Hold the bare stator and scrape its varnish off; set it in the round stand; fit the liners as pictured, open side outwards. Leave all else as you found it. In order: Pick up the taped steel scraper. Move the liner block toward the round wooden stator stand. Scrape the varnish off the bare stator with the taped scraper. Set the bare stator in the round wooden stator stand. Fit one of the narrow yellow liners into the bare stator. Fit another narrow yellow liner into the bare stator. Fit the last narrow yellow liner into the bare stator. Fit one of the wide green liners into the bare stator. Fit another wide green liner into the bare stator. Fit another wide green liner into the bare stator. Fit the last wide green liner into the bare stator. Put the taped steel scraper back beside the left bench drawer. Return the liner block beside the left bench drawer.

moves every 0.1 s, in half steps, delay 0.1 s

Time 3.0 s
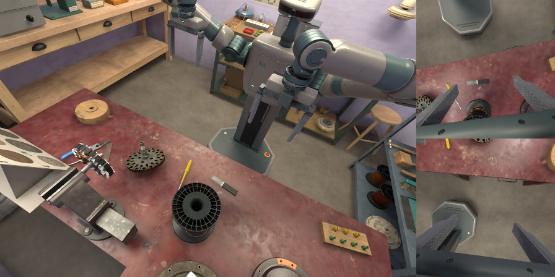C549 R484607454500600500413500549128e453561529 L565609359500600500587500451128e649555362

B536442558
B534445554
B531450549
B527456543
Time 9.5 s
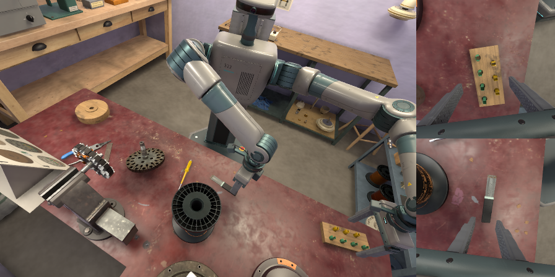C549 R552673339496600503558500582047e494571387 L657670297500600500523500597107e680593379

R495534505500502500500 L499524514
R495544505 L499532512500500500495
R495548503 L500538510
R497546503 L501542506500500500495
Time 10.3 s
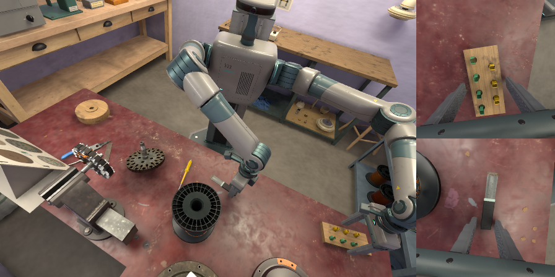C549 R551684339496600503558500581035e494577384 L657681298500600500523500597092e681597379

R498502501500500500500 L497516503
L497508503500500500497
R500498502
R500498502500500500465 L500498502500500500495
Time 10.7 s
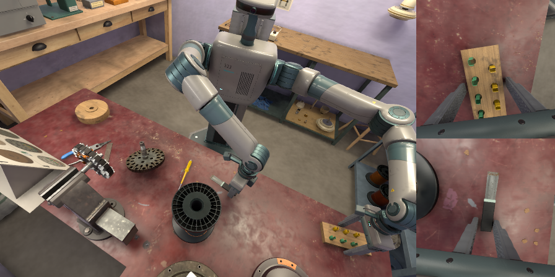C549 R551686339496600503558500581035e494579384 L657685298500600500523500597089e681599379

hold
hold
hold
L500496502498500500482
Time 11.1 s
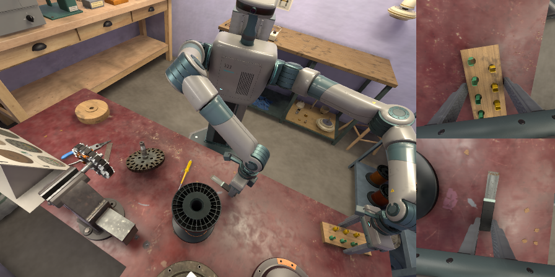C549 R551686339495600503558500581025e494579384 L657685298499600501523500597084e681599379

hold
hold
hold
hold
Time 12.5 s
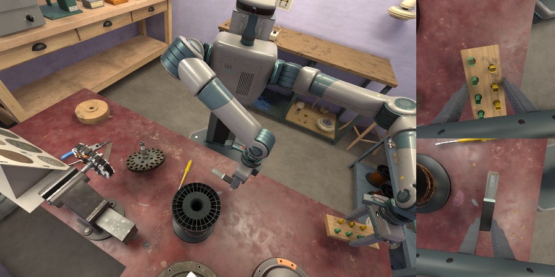C549 R549669342495600502549500587025e490570387 L652670302500600499523501597076e683592381

R440468574502420500500 L391476590502500500500e507480512
R434476581502412500500 L386482594e501480506
R433482583502408500500 L381486596e494480501
R433482585502408500500 L379486595e487480495
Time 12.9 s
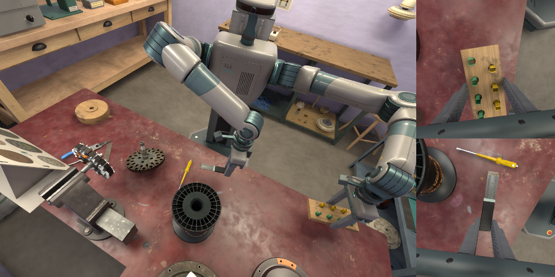C549 R540664353495600500508501600025e478564392 L636666315500600499523500597076e685588384

R433484585502406500500 L379486597e480478489
R433484585501406502500 L381486597
R433482585501406502500 L381486597
R433482585501406502500e410500541 L379486595
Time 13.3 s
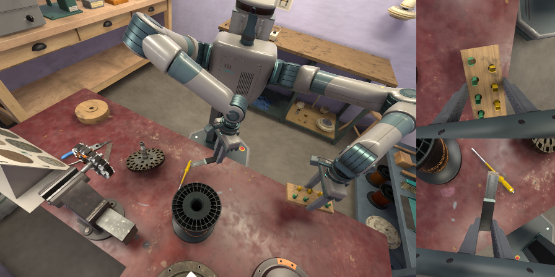C549 R530662366495600497458501591025e462561397 L617664330500600500523500597076e683584384

R433482585502406500500e410502545 L379484595
R433484585502406500500e409506547 L379486595
R433484585502408500500e408510550 L381486597
R436486580502412500500e414514550 L379486597
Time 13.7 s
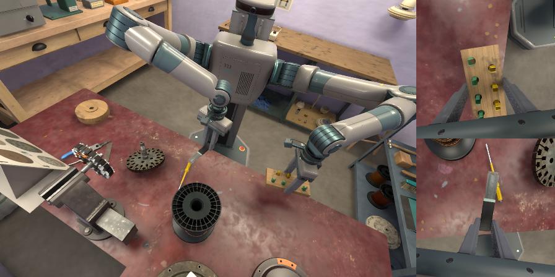C549 R520659379497600495419500558025e448561404 L599662344500600500523500597076e676580380

R442486575502416500500 L379486597
R447488568502426500500 L381486596e402458461
R455488559500434502500 L381486596e394454463
R462490551500444502500 L382486594
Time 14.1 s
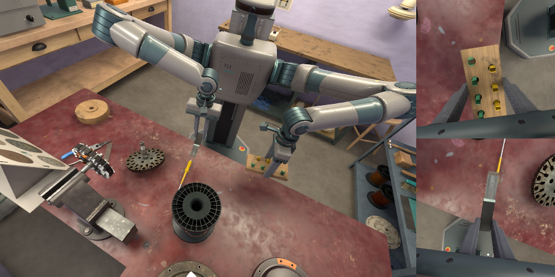C549 R511657390499600495401500517025e434563413 L580660359500600500523500597076e663574374

R468490542500454502500 L384486594
R476492533502464500500 L388486591
R482494526502474500500 L396488585
L409490573e393472485
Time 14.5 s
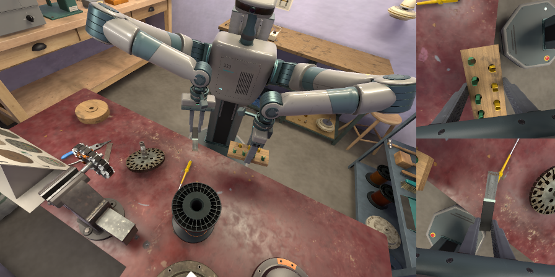C549 R505656396500600495400500492025e427565418 L562659373500600500523500597076e645566369

L424490562
L442492548
L459492536
L476496523
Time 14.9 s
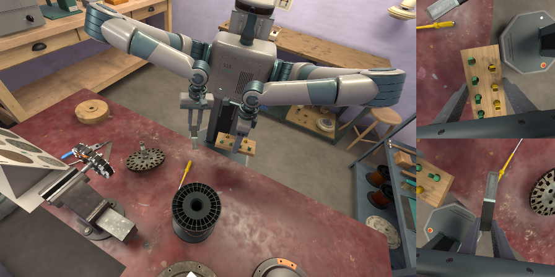C549 R504656398500600495401500487025e425566419 L550657382500600500523500597076e629562367

hold
hold
L500498502500502500500
hold
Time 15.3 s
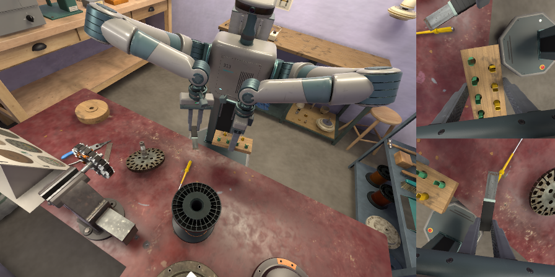C549 R504656397500600495401500487025e425566420 L548657384500600500523500597076e626561367

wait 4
L503498503
R504498501 L504498501
hold
hold
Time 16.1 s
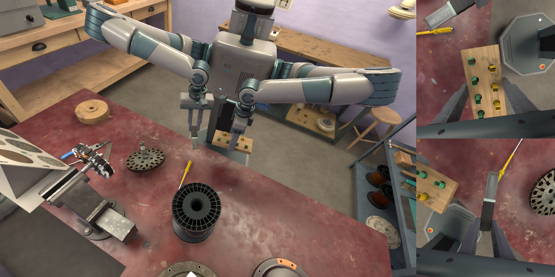C549 R504656397500600495401500487025e425566420 L548657384500600500524500597076e626561366

hold
L501498502
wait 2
B500498499
B499491497
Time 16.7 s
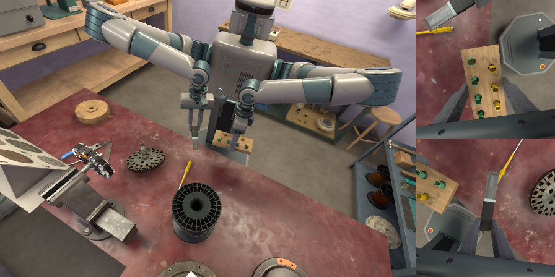C549 R505656397500600495401500487025e425565419 L548657384500600500524500597076e626561366

B497481493
B495470489
B494460485
B493452481
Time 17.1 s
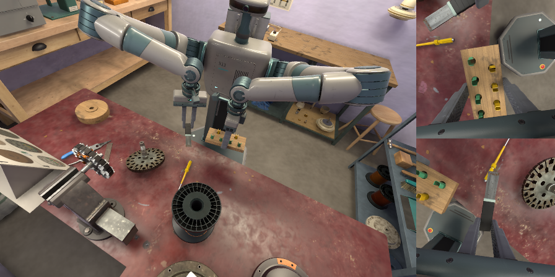C549 R495656402500600495401499490025e418565424 L538658387499600501526500597076e617561368

B492445479
R500500502 B490439476
B489434475
B489430473
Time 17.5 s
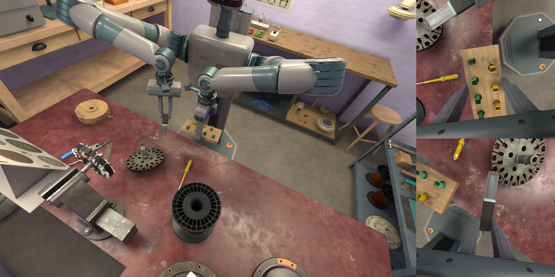C549 R467656414500600495400500496025e393565440 L509658397500600501532500595076e589561373

B489429473
B489429472
B489431473
B489433474
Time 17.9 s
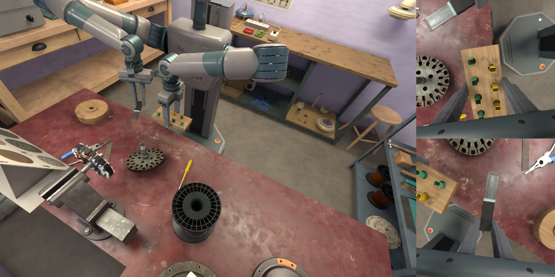C549 R434656433500600495400500504025e363566464 L474657413500600500539500592076e553561382

B490438476
B491444479
B493452482
B494461485
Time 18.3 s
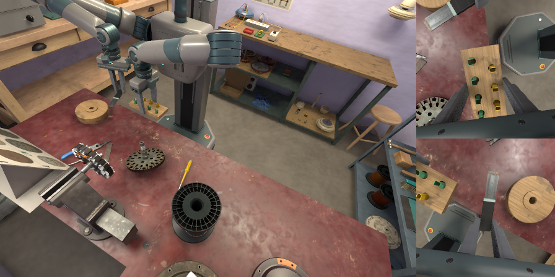C549 R407656451500600495401500510025e337566488 L446657428500600500545500589076e521561392

B496470488
B497480492
B499490496
hold
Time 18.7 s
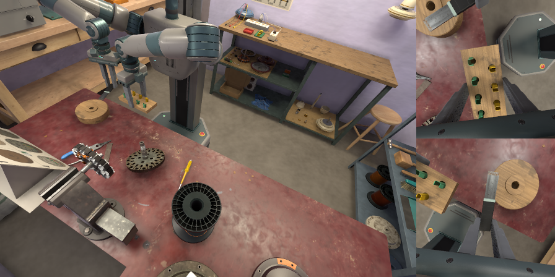C549 R395656460499600495401500513025e325566500 L433657436500600500548500588076e506561398

hold
hold
hold
hold
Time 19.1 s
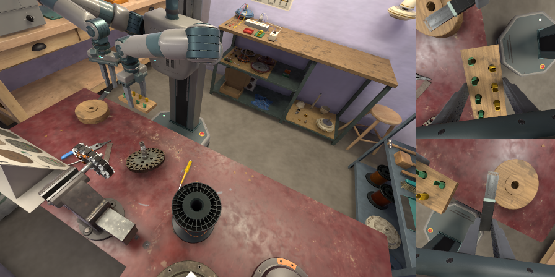C549 R396656459499600495401500513025e324566501 L434658435500600500548500588076e505561398

hold
hold
L499504496
L494514488
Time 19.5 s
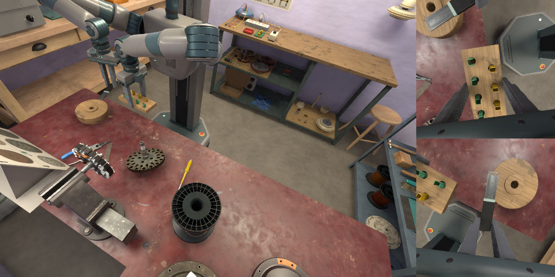C549 R395656460499600495401500513025e324566501 L434657435500600500548500588076e504561398

L489526477
L485538466
L480552452
L476564445
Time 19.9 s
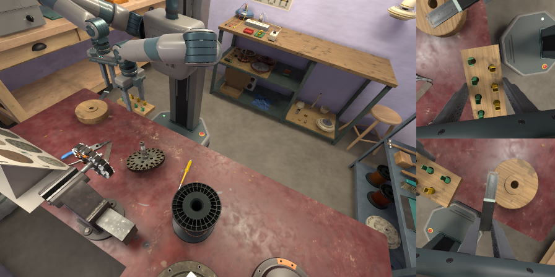C549 R395656460499600495401500513025e324566501 L432662432500600501548499588076e504564397

L475568447498498501500
L480570454e481548483
L487566468
L492564480
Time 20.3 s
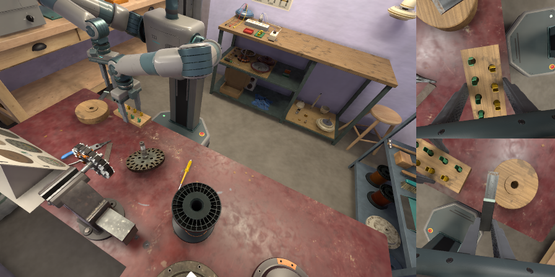C549 R395656459499600495401500513025e324566501 L428673423500600500547500588076e501573394

L496554491
L499546496500500500500
L500534500
L502526500
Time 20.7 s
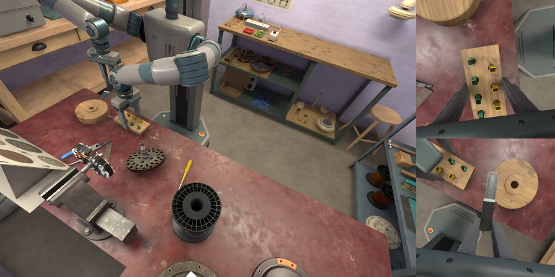C549 R395656460499600495401500513025e324566501 L427682421500600500547500588076e499578392

hold
L501508502500500500516
hold
hold
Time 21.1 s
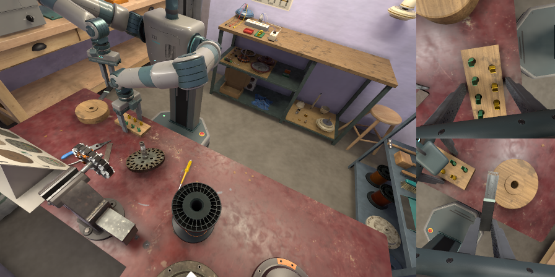C549 R395656460499600495401500513025e324566501 L427685421500600500547500588092e498581391

hold
hold
hold
L502482500
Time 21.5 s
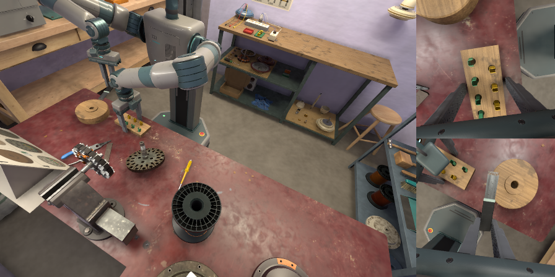C549 R395656460499600495401500513025e324566501 L427685421500600500547500588092e498581391

L502464500
L502440500e514462509
L502424500
L505422497500508498500
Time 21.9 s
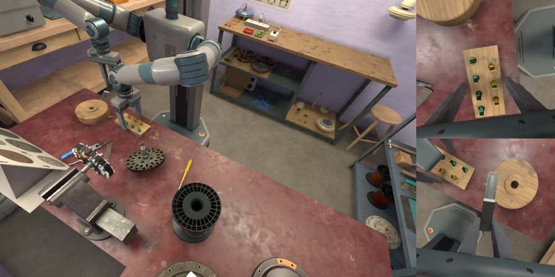C549 R395656459499600495401500513025e324566501 L427679421500600500547500588092e499579392

L508428492499518496496
L515438481499530494500
L518448474498540491497
L523458462498546489500
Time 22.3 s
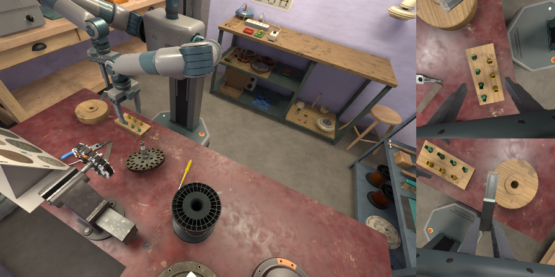C549 R395656460499600495401500513025e324566501 L428668420502600500556499583085e502572394

L526464457499550487500
L529472455499550487500
L529478455497550487495e510498500
L526482457497550487500e508498500
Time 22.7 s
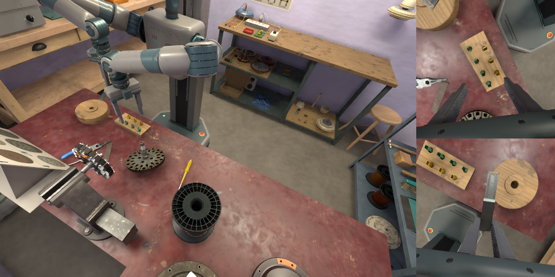C549 R395656460499600495401500513025e324566501 L432663413508600498576496565080e505571394

L526482459497550487497e504498501
L526484459499550487500e511500498
L526484459499550487497
L526484459498550489500
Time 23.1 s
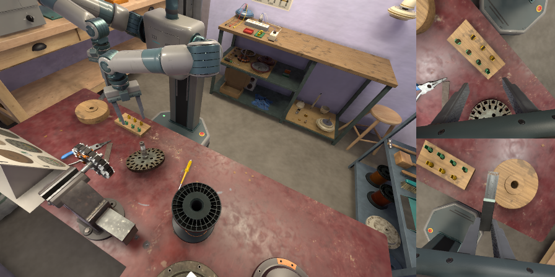C549 R395656460499600495401500513025e324566501 L436661406513599494590491542074e507571394

L526482459496552489500
L524482458496552489500
L524482458497550487495
L524482458497550487500
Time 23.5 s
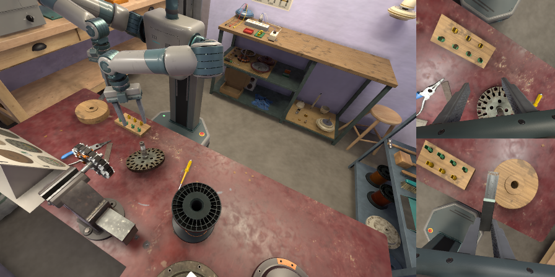C549 R395656460499600495401500513025e324566501 L440658399517598488598485516069e510571394

L524482458499550487497
L524482458499550487500e514496501
L522482458499550487500
L522484458497550487500
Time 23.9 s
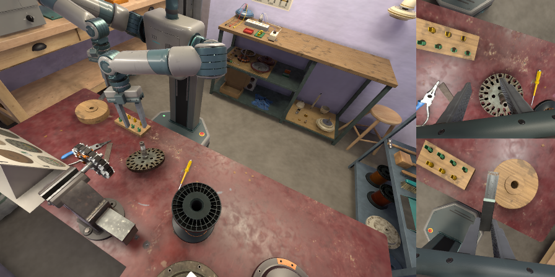C549 R395656460499600495401500513025e324566501 L443656393519597483597479489066e512571393

L523482456496550489495
L526480451496550489500
L529478447496550489497
L529480447499550487500
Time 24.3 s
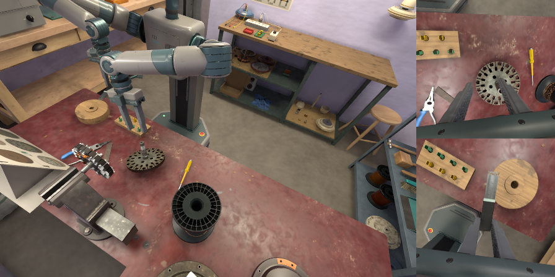C549 R395656460499600495401500513025e324566501 L447653385520595476589473463058e516570394

L528482449499550487500
L522488460498548489500
L516492469498542491497e520500501
L510496482497532493500
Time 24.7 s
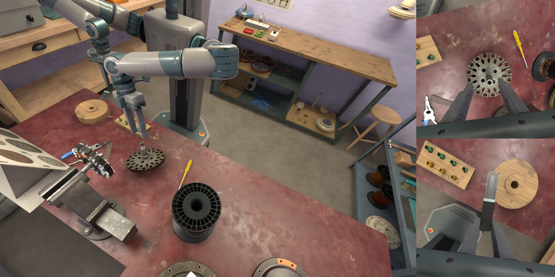C549 R395656459499600495401500513025e324566501 L451651377518594471574467441055e521571393

L504500491497522493500
L503500497499514496500
hold
hold
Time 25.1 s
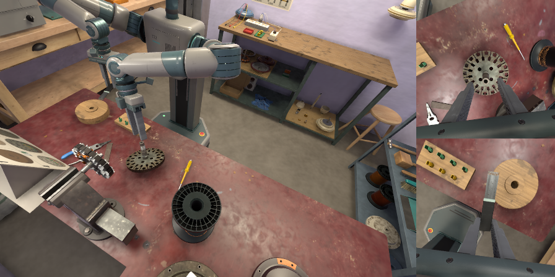C549 R395656460499600495401500513025e324566501 L451651375518593468565464433055e523570394

hold
hold
L502508499
L503518495500500502495
L507534489
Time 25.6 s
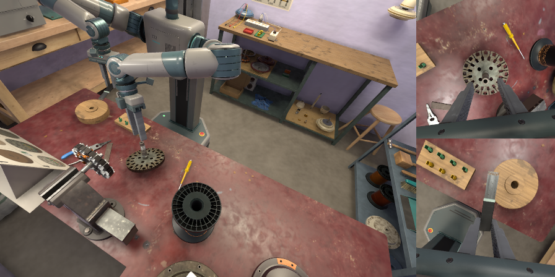C549 R395656460499600495401500513025e324566501 L452651375517593468564464432055e523570394

L509544486500500502496
L510548482
L510546484
L509542486
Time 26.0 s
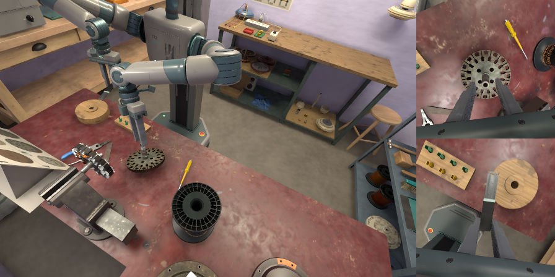C549 R395656459499600495401500513025e324566501 L453658373517593468565465432046e524574392

L507534489
L504522493
hold
L502502500
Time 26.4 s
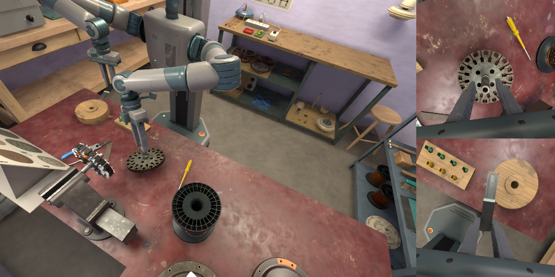C549 R395656459499600495401500513025e324566501 L454664371517593468565465432046e525578391

hold
hold
hold
L500498502500500502460
L500498502500500502460
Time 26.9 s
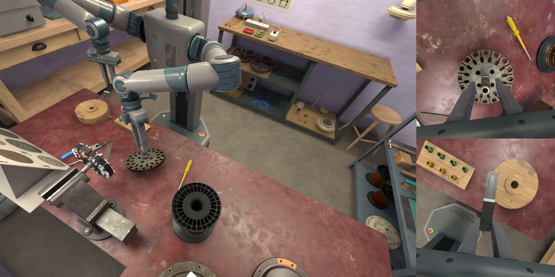C549 R395656460499600495401500513025e324566501 L454664371517593467565465432046e525579391

L500498502500500500460
hold
hold
hold
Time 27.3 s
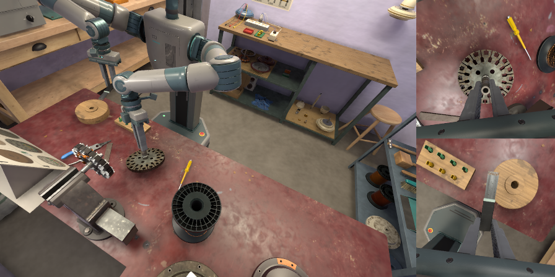C549 R395656459499600495401500513025e324566501 L454664371516593467565465432018e525579391

hold
L502498500501500502500
L502496499
L503496497505500503500
L504494493509500506500
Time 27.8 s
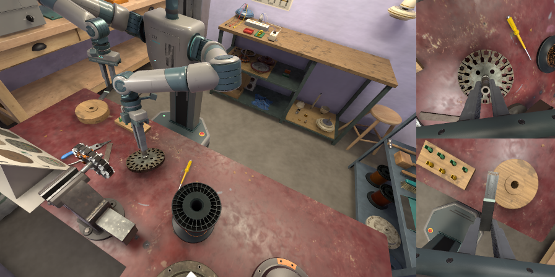C549 R395656460499600495401500513025e324566501 L454664370516593468565466432018e525579391

L506492491513500507500
L507490489516500510500
L507490487518500510500
L509488486520500511500
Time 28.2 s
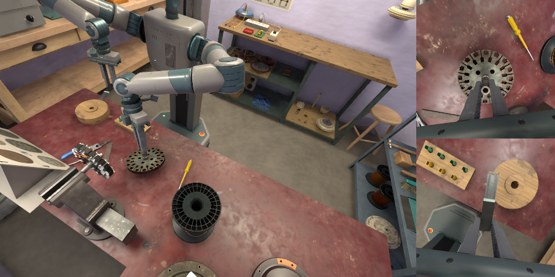C549 R395656459499600495401500513025e324566501 L455663369513596474566472430018e529580391

L510488482524500514500
L511486480525500514500
L515482481525498514500e529516501
L516480485522498511500e524512502
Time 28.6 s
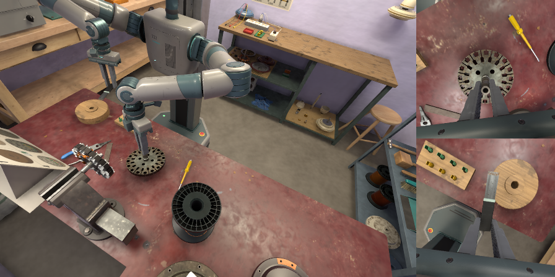C549 R395656459499600495401500513025e324566501 L456663366506599488567487427018e535584391

L520480494516500510500e526506504
L523480505509500506500
L527472515
L530476519
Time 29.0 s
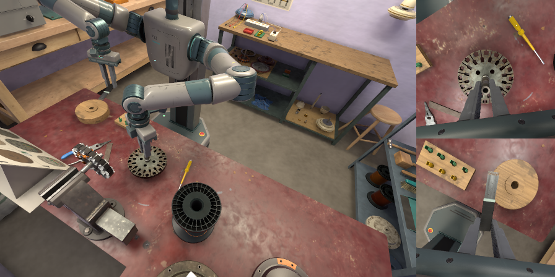C549 R396656459499600495401500513025e324565501 L459662364500600499568499426018e540586391

L526480518
L521488515
L512496511
L506500508
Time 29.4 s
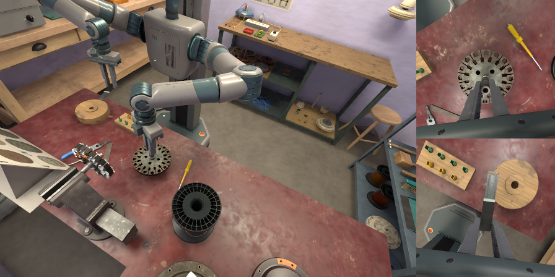C549 R396656459499600495401500513025e324565501 L463661366500600499568500427018e545585393

L503502505
L501502504
hold
hold
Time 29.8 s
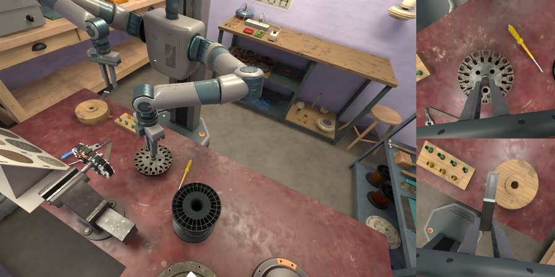C549 R396656459499600495401500513025e324565501 L464663367500600500568500427018e546586393

hold
hold
R506500493500496500500 L500496502502508500500
R510504482500490500500 L500498502500516500500
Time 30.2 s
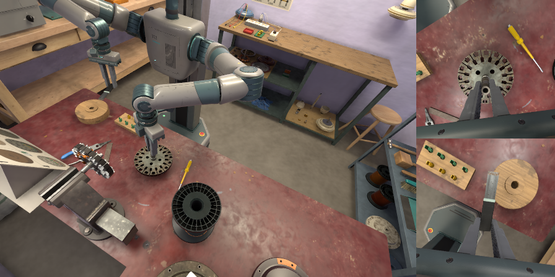C549 R396656459499600495401500513025e324565501 L464663367500600499568500427018e546586392

R521508464500482500500 L500498502500534500500
R529512447500474500500 L500498502500546500500
R539516429498466500500 L500498500500546500500
R549518413498458500500e543524420 L502498500500538500500e495506497
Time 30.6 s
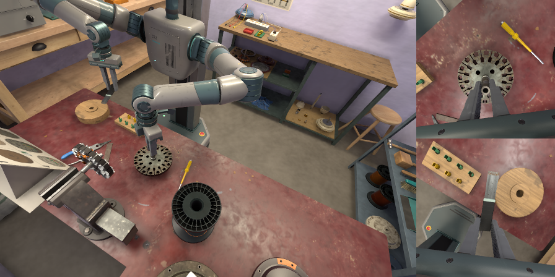C549 R399658453499600496400500503025e326567496 L464663367500600500554500416018e545587392

R557522398498452500500e554530410
R561526387498446500500e561534405
R565528382498444500500e565542404 L500498502500504500500
R565528380498442500500e569548405
